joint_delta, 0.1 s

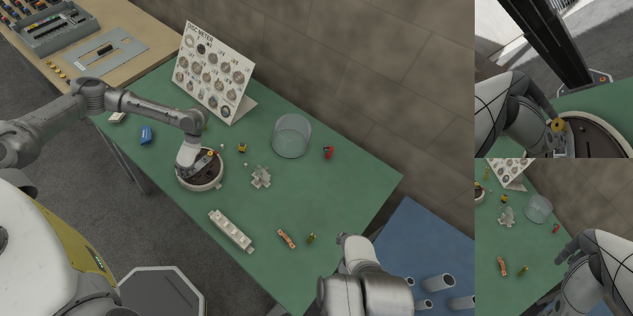R joints 32 106 -41 126 93 -36 7, 525 -438 312, 0 0 -100, 87 50 0, 54, tips 11 2 134, 16 99 135, 7 47 80, -11 43 71. L joints 55 43 -68 97 104 -87 -97, 507 149 71, 0 1 -100, 92 39 1, 10, tips 16 -33 134, 16 -70 135, 7 -48 68, -11 -46 60. Torso joints 873. Base. Camera 229 -372 1044, 39 36 -84, 68 -73 1

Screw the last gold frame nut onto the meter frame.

R499500500499501501498501t500500500i500500500m500500500r500500499 L440568540569475668734502t500502500i500499500m500500500r500501501 B500500500
